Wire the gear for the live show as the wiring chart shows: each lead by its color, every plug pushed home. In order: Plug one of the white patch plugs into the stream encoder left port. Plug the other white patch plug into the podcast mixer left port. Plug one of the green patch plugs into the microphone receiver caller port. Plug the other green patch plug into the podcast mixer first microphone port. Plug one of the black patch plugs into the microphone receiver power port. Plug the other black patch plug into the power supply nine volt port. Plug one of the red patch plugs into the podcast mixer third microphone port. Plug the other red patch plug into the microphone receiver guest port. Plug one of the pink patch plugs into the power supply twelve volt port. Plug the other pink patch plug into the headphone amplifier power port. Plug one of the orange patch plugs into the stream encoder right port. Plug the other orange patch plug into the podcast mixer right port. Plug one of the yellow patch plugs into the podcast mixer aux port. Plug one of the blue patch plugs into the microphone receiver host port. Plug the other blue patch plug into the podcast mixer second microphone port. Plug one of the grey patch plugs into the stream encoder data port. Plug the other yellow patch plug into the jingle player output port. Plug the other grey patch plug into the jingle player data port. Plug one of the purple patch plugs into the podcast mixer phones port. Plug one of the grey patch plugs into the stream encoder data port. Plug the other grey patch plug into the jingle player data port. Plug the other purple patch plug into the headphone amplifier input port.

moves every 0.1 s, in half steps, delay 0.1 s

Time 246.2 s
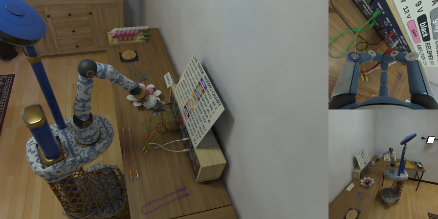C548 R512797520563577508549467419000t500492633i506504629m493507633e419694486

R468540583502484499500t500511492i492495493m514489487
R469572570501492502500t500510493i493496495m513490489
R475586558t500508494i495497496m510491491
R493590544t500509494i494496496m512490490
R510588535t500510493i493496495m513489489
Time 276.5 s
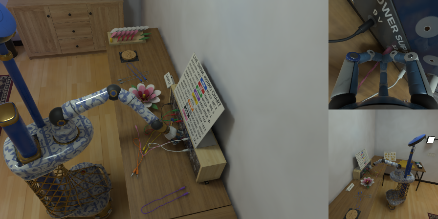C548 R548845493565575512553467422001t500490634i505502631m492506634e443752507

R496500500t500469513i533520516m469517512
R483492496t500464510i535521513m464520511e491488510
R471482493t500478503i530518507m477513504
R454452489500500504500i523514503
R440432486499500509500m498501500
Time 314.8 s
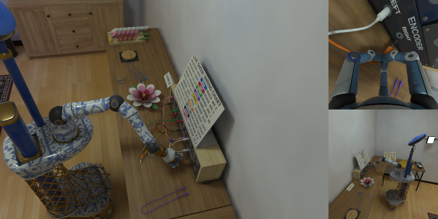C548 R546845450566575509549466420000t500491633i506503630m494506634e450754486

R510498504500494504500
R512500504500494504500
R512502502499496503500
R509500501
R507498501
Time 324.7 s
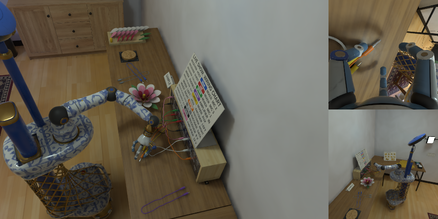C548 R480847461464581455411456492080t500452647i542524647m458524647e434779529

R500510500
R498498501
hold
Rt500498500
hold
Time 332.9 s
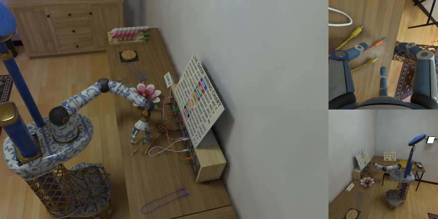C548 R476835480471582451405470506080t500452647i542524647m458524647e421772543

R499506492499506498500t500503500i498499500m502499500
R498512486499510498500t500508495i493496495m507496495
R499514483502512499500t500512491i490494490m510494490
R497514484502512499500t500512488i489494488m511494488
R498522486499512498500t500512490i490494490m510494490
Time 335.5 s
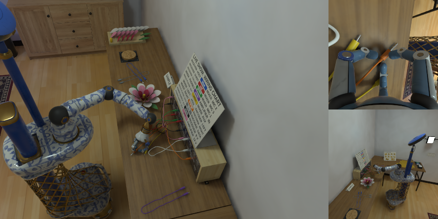C548 R476854473464583457407472524027t500479633i519511633m482511632e428783536

R500500500t500499500
Rm499500500
hold
hold
hold
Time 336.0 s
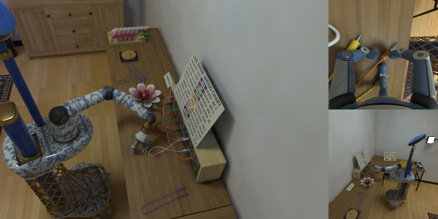C548 R476854473464583457407472524027t500478632i519511633m481511632e428782536

hold
hold
R498502501t500502500i498499500m502499500
R498506501t500505500i495498500m504498500
R499508498m504498500
R499508498t500504500i495497500m504498500
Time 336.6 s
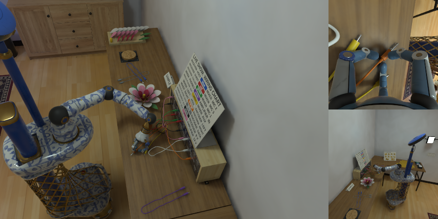C548 R476854473465583457407473524020t500482632i516509633m484510632e427782536

R497508499t500503501i496497500m504497500
Rt500503501i496497500m504497500
R497510499t500504500i500499500m502499500
Rt500504500m499500500
Rt500504500i499500500
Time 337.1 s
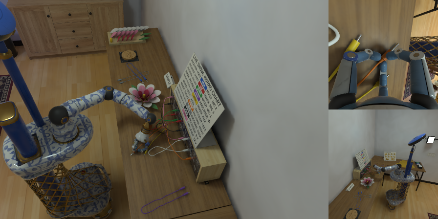C548 R476854473464583457407472524013t500487632i515508632m487508633e428783536

Rt500504500i499500500
Rt500504500
Rt500504500i500500501
R497504499t500501499i497498499m502498499
R497500499t500502497i495497497m504496497
R497492499
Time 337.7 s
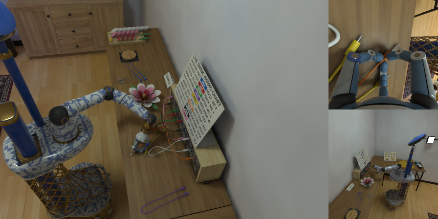C548 R476854473464583457407472524011t500491633i515508632m487508632e428782536

R498482501i497498498
R500474500t500503499i498499500
R500468500t500503498i498499499m503498498
R500458500t500504498i497498499m504497498
R500448500t500505497i496498498m506496497
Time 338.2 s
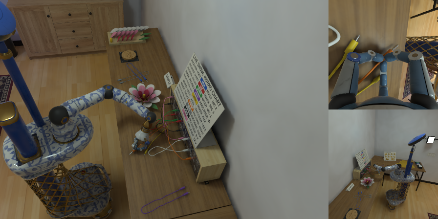C548 R475849473464583457407472524006t500492632i510506630m489507631e427778537

R499442498i496498498m506496496e498472505
R500438500t500506496i495497498m507495495e498474505
R500438500t500507496i496498498m508494495
R500446500
R499462498i496498498
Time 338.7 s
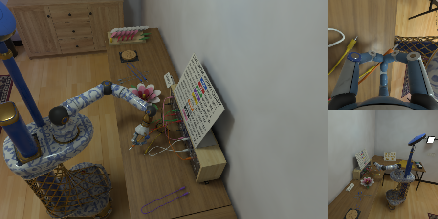C548 R475833473464583457407472524002t500493632i507504629m490507632e426770538

R500474500t500507495i496497498m508493494
R500488500
hold
hold
R503498497500494500500
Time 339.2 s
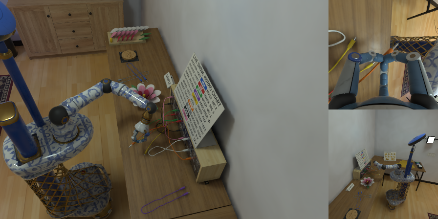C548 R475829473464583457407472524002t500493632i507504629m491507632e426769538

R505494496500486500500
R506492493498476501500
R508490492498470501500
R509488490498466501500
R511486489498464501500e477496518
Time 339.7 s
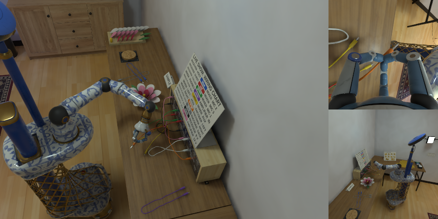C548 R477827472472582450404471507002t500493632i507504629m491507632e423767541

R511486489498462501500e475496519
R511486491497462499500e475492519
R511484491497464499500e472490521
R511486489497464499500e475486517
R511486489497464499500
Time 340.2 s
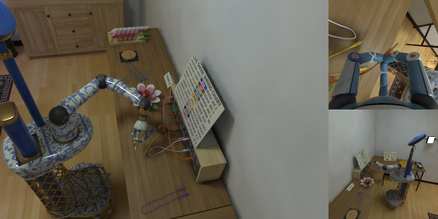C548 R481823469490581443408471475002t500493632i507504629m491507632e416764545

R509486490496462500500
R509486490496462500500t500508495i495497497m509493493
R511486489498462501500
R511486489498464501500
R511488491497464499500
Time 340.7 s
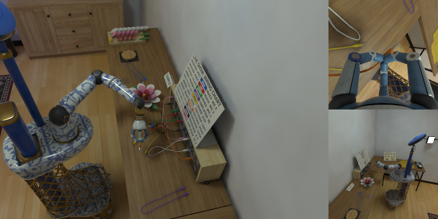C548 R484819465509580441421470446001t500494633i507505630m491508632e411757548

R510486492497464497500
R511484489499462498500t500508494i494496496m510492492
R511486489499462498500i495496497m509492493
R511486491499462498500i494496496m510492492e490438480
R510486492497464499500t500510493i493495495m511491491
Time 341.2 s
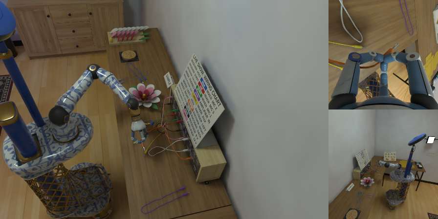C548 R488816463531579447446469422001t500493633i506505630m491507633e407743545

R511486491497464499500t500508494i495496496m509492492
R511486489499462498500
R511486489499462498500t500509494i494496496m510492492
R509486490499462498500t500510493i493495495m511491491
R509488490499464498500t500511492i492494493m512491489
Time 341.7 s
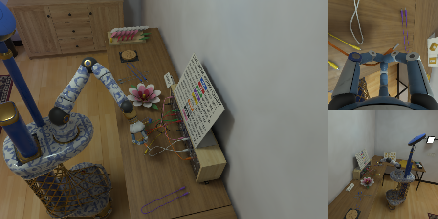C548 R491813461546578458471468410001t500494633i506505630m491507633e407718527

R509488490499466498500t500512491i491494492m513490488
R510484492499468498500
R508480494500474496500
R507484497501482497500
R504492500502490499500
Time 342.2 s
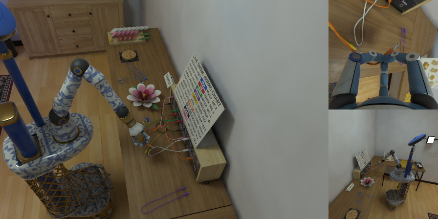C548 R493810459557576470495467406001t500494633i506505630m491508633e406699491

Rt500510492i493494494m511491490
R500500500t500509494i495495496m509492492
hold
hold
B504502500
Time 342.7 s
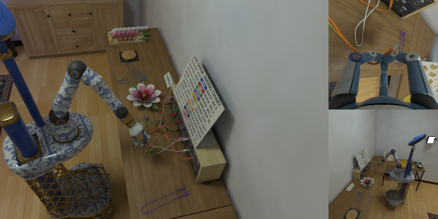C548 R494809459558577473497468405001t500494634i506505630m491508633e406699489

Rm510492492 B511506500
B520510500
B527513500
B534516500
Ri494495495 B539519500
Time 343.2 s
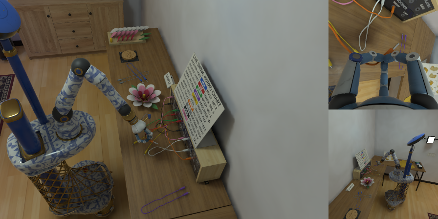C548 R499809468558577473497468405001t500494634i506505631m491508633e413699500

B542520500
B544521500
B544521500
B543521500
B540520501
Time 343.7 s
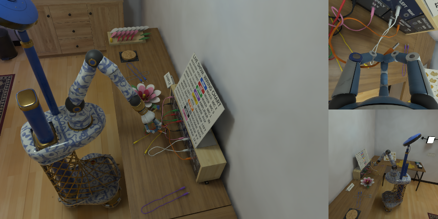C548 R513809488558577473497468405001t500494634i506505631m491508633e426699521

B534517501
B528514500
B521510500
B513507500
hold
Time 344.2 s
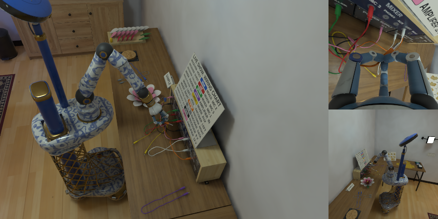C548 R522809503558577473498468405001t500494634i506505631m491508633e434699533

hold
hold
hold
hold
hold
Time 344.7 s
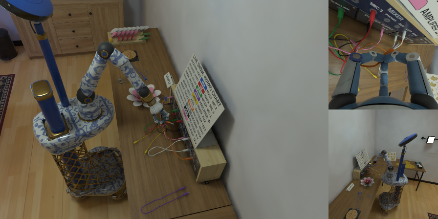C548 R522809503558577473498468405001t500494634i506505631m491508633e434699533

hold
R500498485500494500500
R499494468500486500500
R501490450500480500500t500509493i493495495m510491491
R502486443499476498500t500510493m511491491
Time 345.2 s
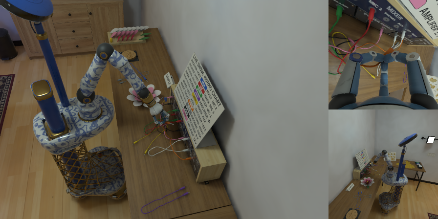C548 R522809499560577476504468405001t500494634i506505631m491508633e434697522

R502488438499474498500t500511492i492494493m512490489
R502492436500472500500t500512491i491493492m513489488
R502496436500472500500i490493492m514489488
R501502430500470500500
R501508424501466497500
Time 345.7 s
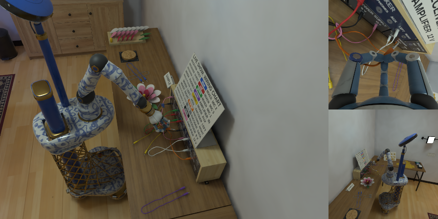C548 R523807484564576490526467409001t500494634i506505631m492508634e428699494

R502514417501464497500
R504518416501464497500
R510528420501464497500
R517538428501468497500
R536544452501476497500m514489487
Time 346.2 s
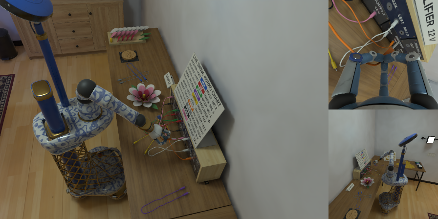C548 R525813462564576512554467423001t500494634i506505631m492508634e418718460

R553544482502486499500t500511492i492493493m512490489
R561538505t500510493i493494494m511491490
R560534514t500511492i492494493m512490489
R547526515t500512491i491493492m513489488
R535520511i490493491m514489487
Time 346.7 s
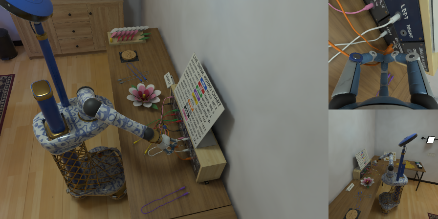C548 R539823461563575517559468426001t500494634i506505631m492508634e431731455

R520508507
Rt500510493i493495495m510491491
R501500502t500509493i494495495
hold
hold
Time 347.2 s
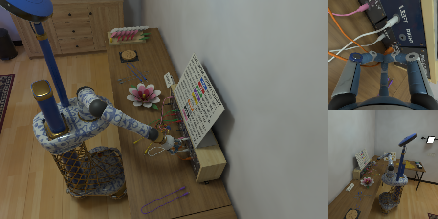C548 R541824462564575517559467426001t500494634i506505631m492508634e433732456

hold
hold
R501498502
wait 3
R502500499
R507498501
R510498504499502503500e509500507
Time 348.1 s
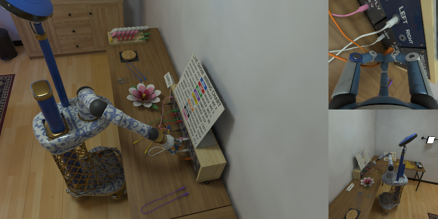C548 R542824462564575517559467426001t500494634i506505631m492508634e434732457

R511498506
R510498504499504503500
R512500502499504503500
R512500504499502503500
R510500502
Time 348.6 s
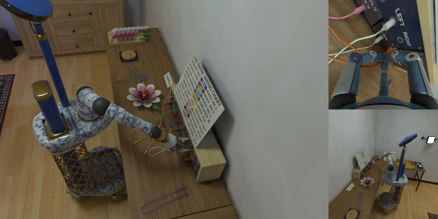C548 R545824464562577515557468425001t500494634i506505631m492508634e438732459

R508498503
R507500501
R507502501
R506502500
R506500500
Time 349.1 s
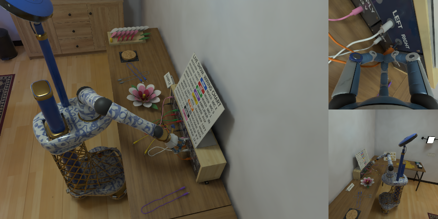C548 R547825464562577515558468425001t500494634i506505631m492508634e439733460

R507500501
R508500503
R505498502
R503498501
hold
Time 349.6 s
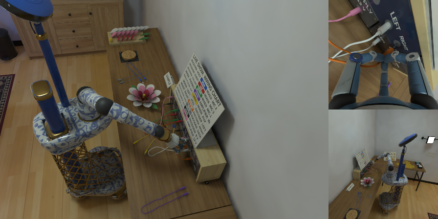C548 R549824464562577515558468425001t500494634i506505631m492508634e440733461

hold
hold
R503500501501500502500
R507500501499500503500
R512500504
R512500504
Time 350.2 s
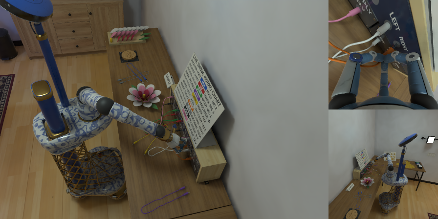C548 R550825464561578514558468425001t500494634i506505631m492508634e442733462

R515500505t500511492i493494494m511490490
R517500504i491493493m513489489
R515500505t500513490i490493491m514489487
R515498505
R517500504
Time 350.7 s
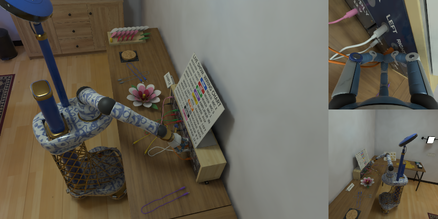C548 R552825465561578514558469425001t500494634i506505630m492508634e444734462

R519500505i490493492
R519500505
R522500506
R518502506
R515502505
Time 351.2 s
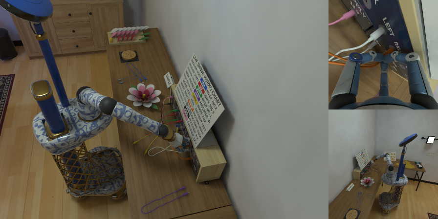C548 R554825466561578514558468425001t500494634i506505630m492508634e445735463

R513502505
R513502505
R515502505
hold
hold
R508502503t500511492i492494494m512490489
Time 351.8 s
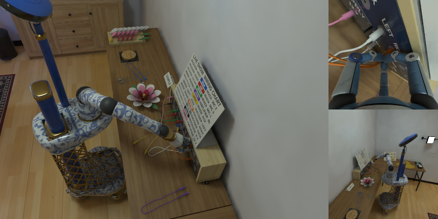C548 R554825466561578514558468425001t500494634i506505630m492508634e446735463

R501502502t500497503i504501505m500497501
R499502503t500474511i524513514m478510511
R498500501t500464512i535519515m469515511
R488496498t500466508i539522514m467517509
R474488496501500502500i538521510m482510503
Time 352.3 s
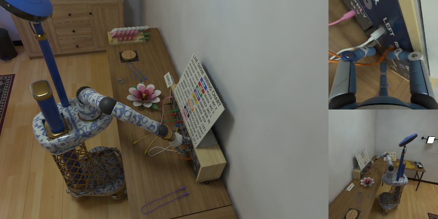C548 R553825465561578514558468425057t500461646i527516644m465520645e444734463

R448468489500500504500t500490499i524513502m493504501
R426458483499502507500t500496499i516509500
R412454483499506509500t500498500i501500500
R410456488500512511500i494496500
R432470498499524509500i492495500
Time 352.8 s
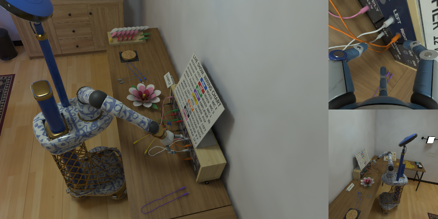C548 R534815462558581511556471422085t500452646i548527647m458524646e430720465

R454484509500532506500i494497499
R472494516502536504500i497499500
R479496517501538502500
R482498519499538503500
R482498519499538503500
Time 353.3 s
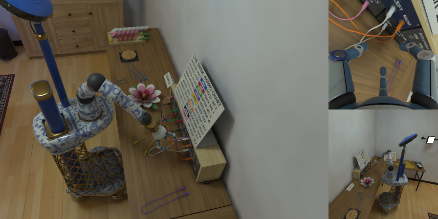C548 R526813465556583493529472408081t500452646i542525647m458524646e432706483

R484500518498538501500
R484500518500538500500
R484500518500538500500
R484502518499540503500
R484504518499540503500
